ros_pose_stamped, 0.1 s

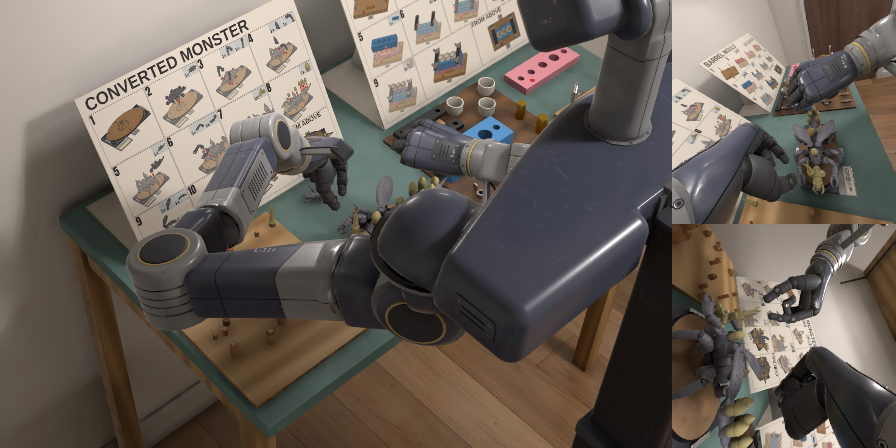R 468 -161 120, 69 -23 -68, 61 68 39, 0, tips 21 44 80, 17 47 124, 6 44 75, -10 40 66, -22 39 60. L 472 -15 133, -23 -15 -96, -48 88 -2, 7, tips 15 -31 125, 15 -63 126, 7 -43 74, -10 -40 66, -22 -40 59. Base. Camera -402 787 1345, 50 -46 -73, -66 -75 1
right_pose: {position: {x: 0.4683, y: -0.1613, z: 0.1204}, orientation: {x: 0.395, y: 0.828, z: 0.049, w: 0.395}}
right_gripper: {position: 0.0000}
right_thumb: {thumb_x: 0.0210, thumb_y: 0.0438, thumb_z: 0.0803}
right_index: {index_x: 0.0174, index_y: 0.0467, index_z: 0.1242}
right_middle: {middle_x: 0.0060, middle_y: 0.0438, middle_z: 0.0746}
right_ring: {ring_x: -0.0099, ring_y: 0.0399, ring_z: 0.0660}
right_little: {little_x: -0.0224, little_y: 0.0386, little_z: 0.0599}
left_pose: {position: {x: 0.4717, y: -0.0155, z: 0.1328}, orientation: {x: 0.243, y: -0.960, z: 0.042, w: 0.132}}
left_gripper: {position: 0.0070}
left_thumb: {thumb_x: 0.0151, thumb_y: -0.0311, thumb_z: 0.1246}
left_index: {index_x: 0.0152, index_y: -0.0626, index_z: 0.1259}
left_middle: {middle_x: 0.0065, middle_y: -0.0435, middle_z: 0.0739}
left_ring: {ring_x: -0.0102, ring_y: -0.0403, ring_z: 0.0658}
left_little: {little_x: -0.0216, little_y: -0.0395, little_z: 0.0594}
base: {forward: 0.0000, left: 0.0000, turn_left: 0.000}

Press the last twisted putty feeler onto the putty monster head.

right_pose: {position: {x: 0.4687, y: -0.1610, z: 0.1200}, orientation: {x: 0.395, y: 0.828, z: 0.049, w: 0.395}}
right_thumb: {thumb_x: 0.0210, thumb_y: 0.0439, thumb_z: 0.0801}
right_index: {index_x: 0.0171, index_y: 0.0471, index_z: 0.1246}
right_middle: {middle_x: 0.0060, middle_y: 0.0432, middle_z: 0.0748}
right_ring: {ring_x: -0.0100, ring_y: 0.0399, ring_z: 0.0666}
right_little: {little_x: -0.0220, little_y: 0.0386, little_z: 0.0606}
left_pose: {position: {x: 0.5164, y: 0.0045, z: 0.1351}, orientation: {x: 0.260, y: -0.956, z: 0.042, w: 0.128}}
left_gripper: {position: 0.0071}
left_thumb: {thumb_x: 0.0152, thumb_y: -0.0315, thumb_z: 0.1247}
left_index: {index_x: 0.0149, index_y: -0.0618, index_z: 0.1258}
left_middle: {middle_x: 0.0057, middle_y: -0.0435, middle_z: 0.0739}
left_ring: {ring_x: -0.0102, ring_y: -0.0402, ring_z: 0.0657}
left_little: {little_x: -0.0213, little_y: -0.0395, little_z: 0.0595}
